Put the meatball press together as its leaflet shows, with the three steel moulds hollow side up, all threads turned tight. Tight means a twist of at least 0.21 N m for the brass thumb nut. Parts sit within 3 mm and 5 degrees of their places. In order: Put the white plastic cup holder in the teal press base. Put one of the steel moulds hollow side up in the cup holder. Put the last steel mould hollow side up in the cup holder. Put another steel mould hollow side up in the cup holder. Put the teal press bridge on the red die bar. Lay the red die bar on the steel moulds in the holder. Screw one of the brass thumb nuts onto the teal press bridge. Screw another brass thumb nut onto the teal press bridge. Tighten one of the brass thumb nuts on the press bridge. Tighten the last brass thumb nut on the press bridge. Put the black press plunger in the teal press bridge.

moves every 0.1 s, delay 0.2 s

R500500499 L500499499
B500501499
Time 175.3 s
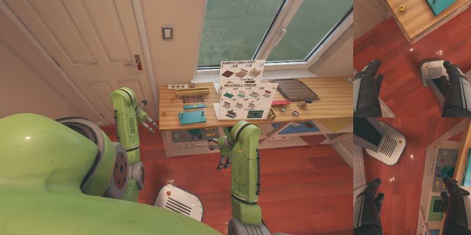C554 R552657305490599507482491598126t518426647i518574647m482574647r482426647e550620228 L451651347511598514587498451126t518574647i518426647m482426647r482574647e456624270

B500505496
R500499499 B500510493
B501515489
B501520485
B501525480
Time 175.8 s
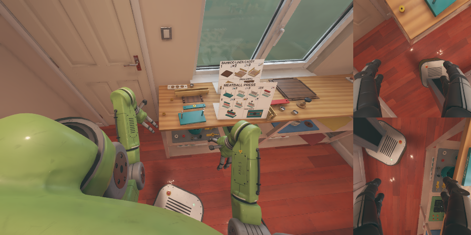C554 R552657305489599507482491598126t518426647i518574647m482574647r482426647e549620229 L450650347510598514587498451126t518574647i518426647m482426647r482574647e455624270

B501529477
B502533474
B502538470
B503542466
B503546463
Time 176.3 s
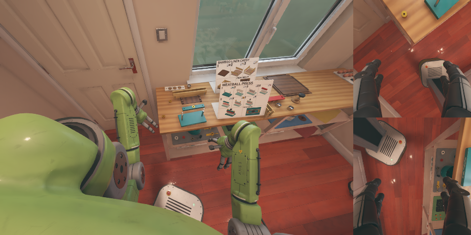C554 R552657305490599507482491598126t518426647i518574647m482574647r482426647e549620229 L451650347510598514587498451126t518574647i518426647m482426647r482574647e455624270

B503550461
B503554458
B504557456
B504559454
B505562451
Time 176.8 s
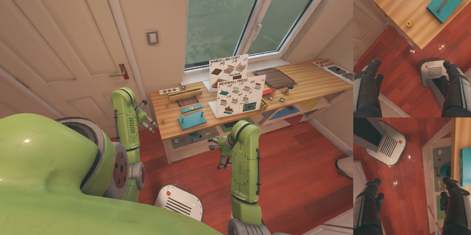C554 R552657305490599507482491598126t518426647i518574647m482574647r482426647e550620229 L451650347510598514587498451126t518574647i518426647m482426647r482574647e456624270

B505564449
B505566448
B505567447
B506568446
B506570445
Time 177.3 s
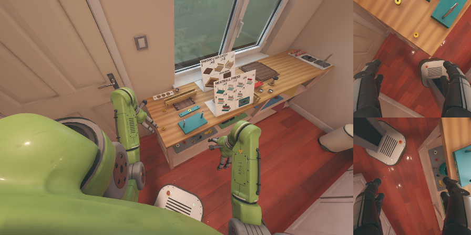C554 R553657305490599507482491598126t518426647i518574647m482574647r482426647e553620228 L451651347511598514587498451126t518574647i518426647m482426647r482574647e459624268

B505570445
B505570445
B505570445
B506569446
B506568447
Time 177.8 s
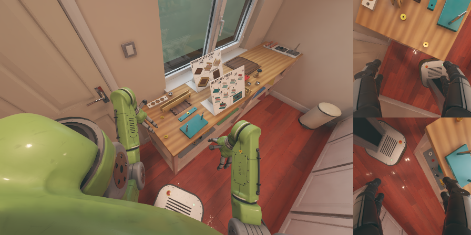C554 R553657305490599507482491598126t518426647i518574647m482574647r482426647e550620229 L451651347511598514587498451126t518574647i518426647m482426647r482574647e456623270

B505568447
B505566448
B505563450
B505561452
B504558454
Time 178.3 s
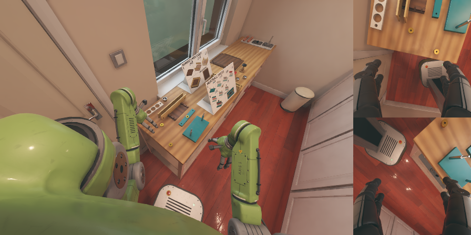C554 R553657305490599507482491598126t518426647i518574647m482574647r482426647e553620228 L451651347511598514587498451126t518574647i518426647m482426647r482574647e459623268

B503556456
B503553458
B503549461
B503545465
B502541468
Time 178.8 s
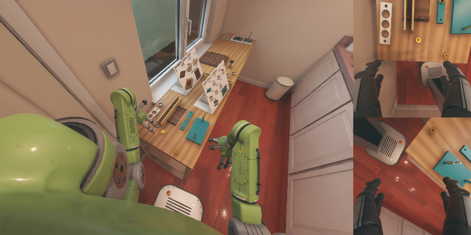C554 R553657305490599507482491598126t518426647i518574647m482574647r482426647e550620228 L451651347511598514587498451126t518574647i518426647m482426647r482574647e457623270

B502537471
B502532474
B502528478
B501523482
B501518486
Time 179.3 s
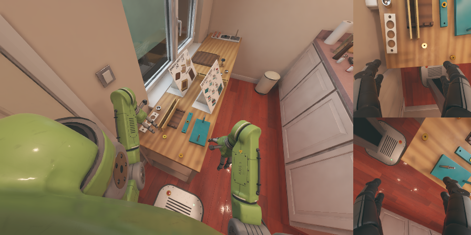C554 R553657305490599507482492598126t518426647i518574647m482574647r482426647e550620228 L451651346511598514587498451126t518574647i518426647m482426647r482574647e457623270

B500513490
B500509493
hold
hold
hold
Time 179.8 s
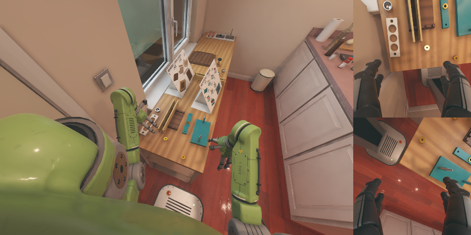C554 R553657305490599507482492598126t518426647i518574647m482574647r482426647e550620228 L451651346511598514587498451126t518574647i518426647m482426647r482574647e457623270

hold
hold
hold
L498504501502512502500t500497500i500503500m500503500r500497500
L497508504505524505500t500492500i500509500m500509500r500491500
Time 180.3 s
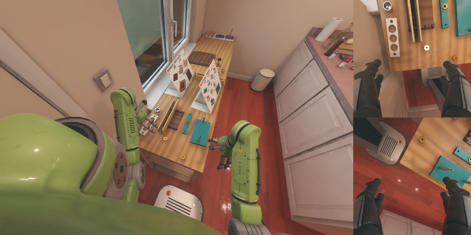C554 R552657305490599507482491598126t518426647i518574647m482574647r482426647e550620228 L451651347511598514587498451126t518574647i518426647m482426647r482574647e456623270

L497510505506531507500t500488500i500512500m500512500r500488500
L497511505507533508500t500490500i500511500m500511500r500489500
L496511505506533508500t500492500i500511500m500511500r500489500
L496511505506533509500t500494500i500511500m500511500r500489500
L496511505506533509500t500495500i500511500m500511500r500489500e501503495
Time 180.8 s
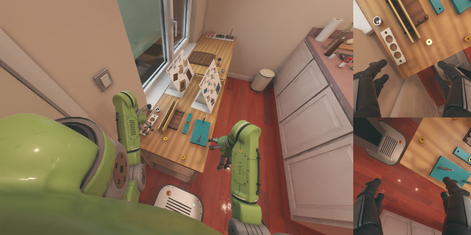C554 R553657305490599507482491598126t518426647i518574647m482574647r482426647e550620228 L449656350507598519550513414102t518560647i518441647m482441647r482559647e456627269

L496512505506533509500t500494500i500504500m500504500r500496500e501502494
L496512505505533510500t500493500i500503500m500503500r500497500e501502495
L496511505505533510500t500501500i500505500m500505500r500495500e501503496
L497510505505533510500t500492500i500520498m500520498r500480498e501502495
L496511505505532511500t500498500i500501500m500501500r500499500e501502495
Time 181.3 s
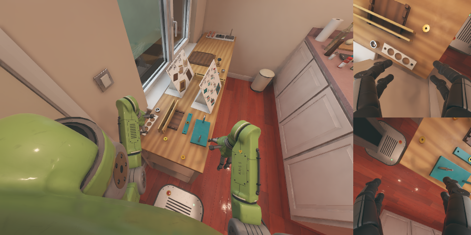C554 R553657305490599507482491598126t518426647i518574647m482574647r482426647e550620228 L447662353504597524490524404084t518551647i518452647m482452647r482548647e457628267

L496511505505532512500t500497499i500495500m500495500r500505500e501502495
L496512505504532512500
L497511505504532512500
L497511506504533512500
L496511505503533513500
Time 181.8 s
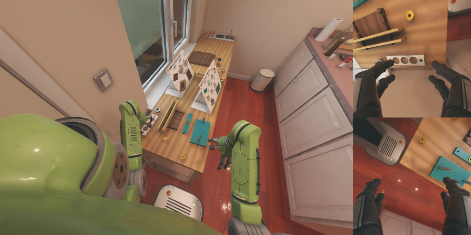C554 R553657305490599507482491598126t518426647i518574647m482574647r482426647e550620228 L445668357500595530435523428079t518548646i518453647m482453647r482547647e457629264

L496512505503532513500
L496511505503531514500
L496511505503531514500
L496511505502531514500
L496511506502532515500
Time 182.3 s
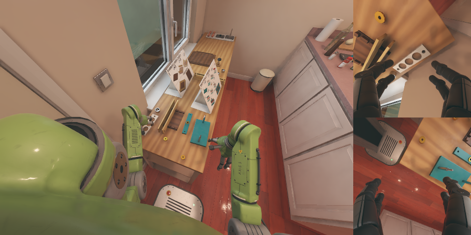C554 R553657305490599507482491598126t518426647i518574647m482574647r482426647e550620228 L443675360497593536403505477079t518548646i518453647m482453647r482547647e457631263

L496511506502531515500
L497511505502530515500
L497509504502524513500
L498506502501518509500e500499498
L499503501501510505500e500498499
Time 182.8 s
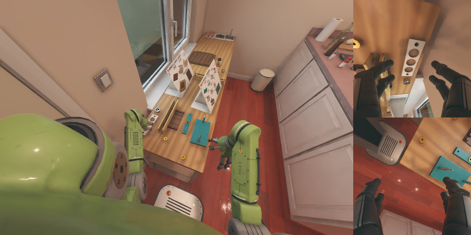C554 R553657305490599507482491598126t518426647i518574647m482574647r482426647e550620228 L441681363493591541406480529079t518548646i518453647m482453647r482547647e457632262

hold
hold
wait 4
L500498498
hold
hold
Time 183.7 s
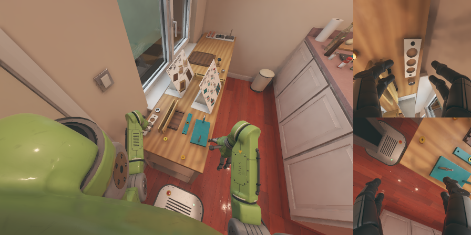C554 R553658305490599507482491598126t518426647i518574647m482574647r482426647e550620228 L440682364493591542410476537079t518548646i518453647m482453647r482547647e457632262

hold
L499506503495500499500t500498500i500501500m500501500r500499500
L498512509490500498500t500491500i500512499m500512499r500488499
L498517514487500498500t500497500i500502500m500502500r500498500
L498520515485500498500t500493500i500509500m500509500r500491500
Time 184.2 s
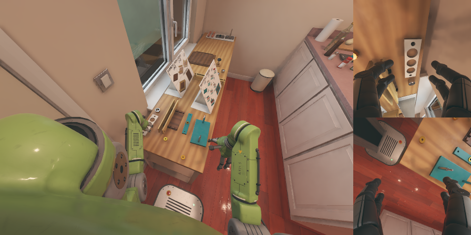C554 R553658305490599507482491598126t518426647i518574647m482574647r482426647e550620229 L440683365494592538410478538077t518547646i518453647m482453647r482547647e456632267

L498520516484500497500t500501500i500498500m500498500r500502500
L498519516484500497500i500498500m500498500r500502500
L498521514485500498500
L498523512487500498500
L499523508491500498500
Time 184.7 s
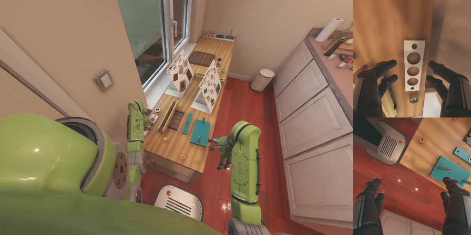C554 R553658305490599507482491598126t518426647i518574647m482574647r482426647e550620228 L439694372498599511410493542069t518543646i518458646m482458646r482542646e453628291

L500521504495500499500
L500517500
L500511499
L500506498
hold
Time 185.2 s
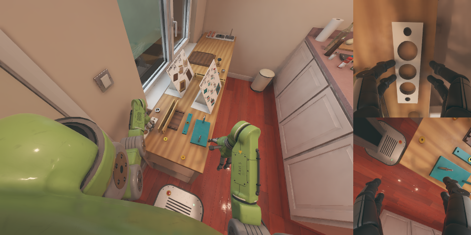C554 R553658304490599507482491598126t518426647i518574647m482574647r482426647e550620228 L439705375500600499409501543071t518543646i518456646m482456646r482543646e451628301

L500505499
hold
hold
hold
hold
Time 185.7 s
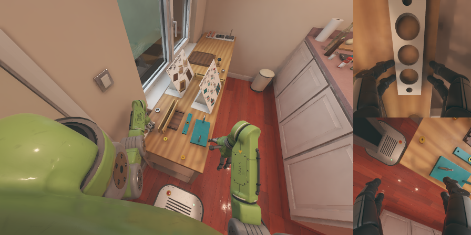C554 R553658304490599507482492598126t518426647i518574647m482574647r482426647e550620227 L439707375500600499409500542071t518543646i518456646m482456646r482543646e451628300

hold
L500487499t500505500i500496500m500496500r500505500
L501475498502500501500
L501468493508500502500m500496500
L503469485513500502500
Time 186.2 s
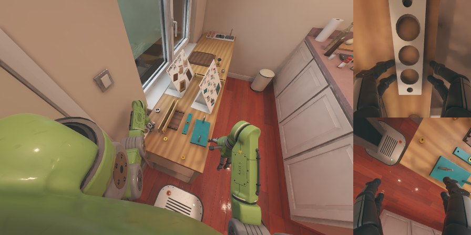C554 R553658304490599507482492598126t518426647i518574647m482574647r482426647e550620228 L439703375500600500409500542075t518546646i518455647m482455646r482545647e451627299

L503472481517500502500
L503476481518500503500
L503480482517500503500
L503482484516500503500
L502486488513500502500
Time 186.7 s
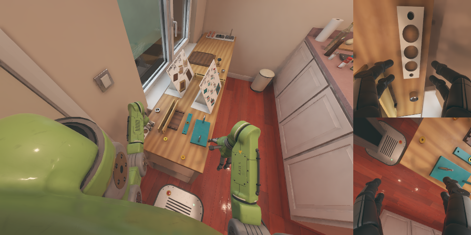C554 R552657305490599507482492598126t518426647i518574647m482574647r482426647e550620228 L440689369495597525410485540079t518548646i518452646m482452646r482548646e455632274

L502490491510500501500
L501495495
hold
hold
hold
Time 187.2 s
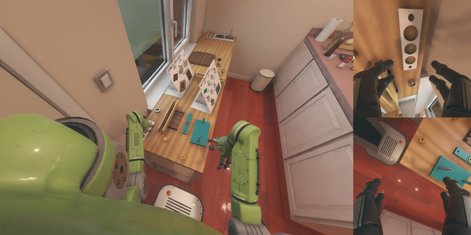C554 R553658305490599507482491598126t518426647i518574647m482574647r482426647e550620228 L441684365493591542410476537079t518548646i518452646m482452646r482548646e457633263

L497504497494499499500t500498500i500501500m500501500r500499500
L493509494489499498500t500491500i500512500m500512500r500488500
L491513493485499497500t500497500i500503500m500502500r500498500
L491515493483498497500t500493500i500510500m500510500r500490500
L490515493482498497500t500501500i500498500m500498500r500502500
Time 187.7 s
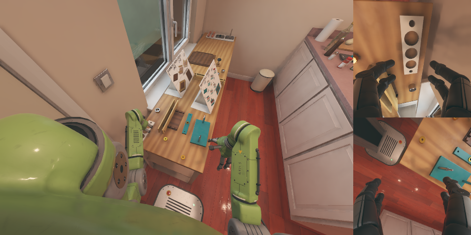C554 R553658305490599507482491598126t518426647i518574647m482574647r482426647e550620228 L438689362496596526409485539068t518542646i518459647m482458647r482542647e456632269

L490516493483499497500
L492520494485499498500
L494523495489499499500
L497523496494499499500
L499521497i500499500
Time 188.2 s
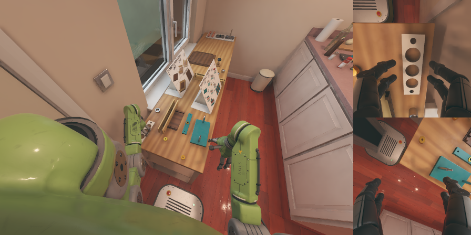C554 R553658305490599507482491598126t518426647i518574647m482574647r482426647e550620228 L434698359499600502408498539069t518543646i518457647m482457647r482543647e453630282

L500517498
L500512499
L500507499500500500500
hold
hold
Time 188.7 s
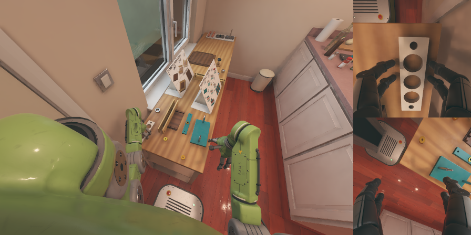C554 R553658305490599507482491598126t518426647i518574647m482574647r482426647e550620228 L434706358500600500408500539070t518543646i518457647m482457647r482543647e452632284

hold
Lt500494500i500506500m500506500r500494500
Lt500489500i500511500m500511500r500489500
Lt500497500i500504500m500504500r500496500
Lt500489498i500516497m500516497r500484497
Lt500480495i500529492m500529492r500471492
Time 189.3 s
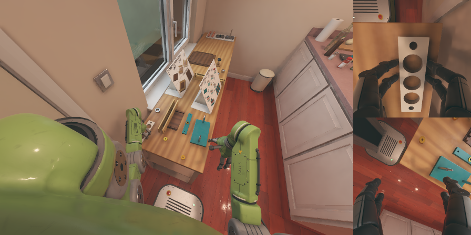C554 R553658305490599507482491598126t518426647i518574647m482574647r482426647e550620228 L434706358500600500408500538056t518536646i518463647m482464647r482536647e452632284

Lt500472492i500538487m500538487r500461487
L501493499t500474492
L502482500r500463487
L506468502
L513457506
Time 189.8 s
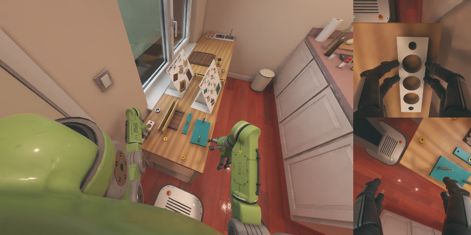C554 R553658305490599507482492598126t518426647i518574647m482574647r482426647e550620228 L434704358500600500408500538051t518533646i518466646m482466646r482534646e452631284

L520451509500499500500
L523449510
L527450513500499500500
L533455516499498500500
L540466519
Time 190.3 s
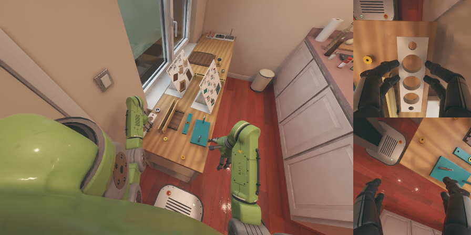C554 R553658305490599507482492598126t518426647i518574647m482574647r482426647e550620228 L446678364499600501407499537051t518533646i518466646m482466646r482533646e454624287

L547482520
L553493515500499499500
L557498506
L558499497501498499500
L557499490
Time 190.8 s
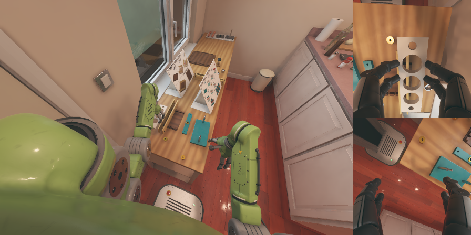C554 R552658304490599507482492598126t518426647i518574647m482574647r482426647e550620227 L471671371499600499406499535051t518533646i518466646m482466646r482533646e461620295

L556499486
L556498486500499499500
L556499486
L557500487500499499500
L556500487500499499500
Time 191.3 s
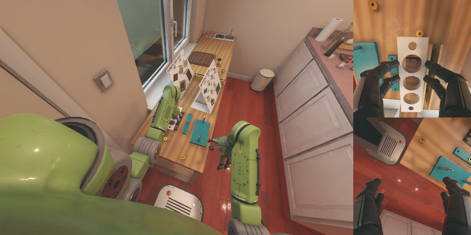C554 R552658305490599507482491598126t518426647i518574647m482574647r482426647e550620228 L501671365499600500406499533051t518533646i518466646m482466646r482533646e470622295

L553499487
L547499488500499499500
L539499490
L530499492501499499500
L520498495
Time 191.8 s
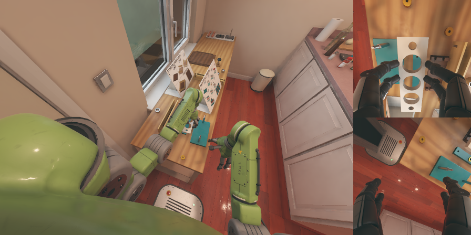C554 R552658304490599507482491598126t518426647i518574647m482574647r482426647e549620228 L523671360499600499405499531051t518533646i518466646m482466646r482533646e481621297

L511499496
L504499498
hold
Le499487501
Le499487501
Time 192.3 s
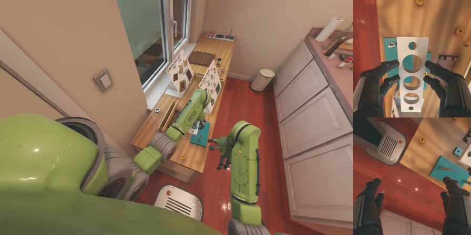C554 R552658304490599507482491598126t518426647i518574647m482574647r482426647e549620228 L529671359500600500405500531051t518533646i518466646m482466646r482533646e484621298

Le500489501
Le501490500
Le500490501
Le500490501
Le500490501
Le500490501
L499499499500500500500
Le501490501
Re500499501 L505499498e504499502
L515500496
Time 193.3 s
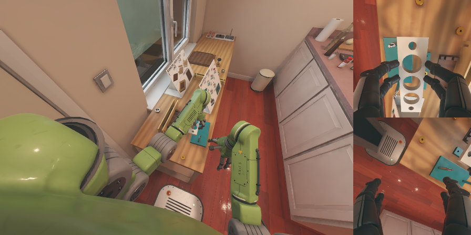C554 R552658304490599507482491598126t518426647i518574647m482574647r482426647e549620228 L529671359500600500405500531051t518533646i518466646m482466646r482533646e484620297

L525501494
L530501493
L527505493
L518511495
L508515497
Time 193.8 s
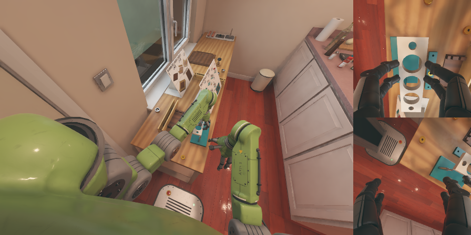C554 R552657304490599507482492598126t518426647i518574647m482574647r482426647e549619228 L540672357499600500405499531051t518533646i518466646m482466646r482533646e490618299

L501516498
L499515499
L499514499
L499509499
hold
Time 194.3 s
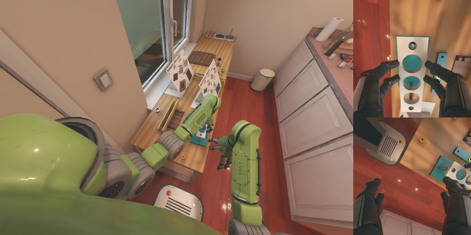C554 R552657304490599507482491598126t518426647i518574647m482574647r482426647e549619228 L543680356499600500405500531051t518533646i518466646m482466646r482533646e491621299

hold
hold
hold
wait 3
L499499500
hold
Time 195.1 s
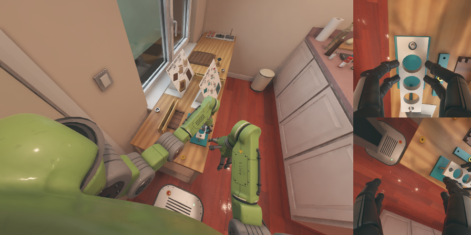C554 R552657304490599507482491598126t518426647i518574647m482574647r482426647e549619228 L543681356500600500405500531051t518533646i518466646m482466646r482533646e491622299

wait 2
L499502499501501500500
L499506499
L499512499
L500517499
L499524500
L499528500
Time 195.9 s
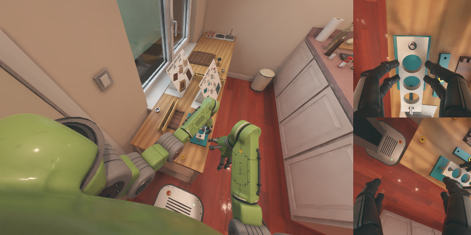C554 R552657304490599507482491598126t518426647i518574647m482574647r482426647e549619228 L543685356500600500405499531051t518533646i518466646m482466646r482533646e491623299

L499528500
L499524499
L499517499
L499511499
L499505500
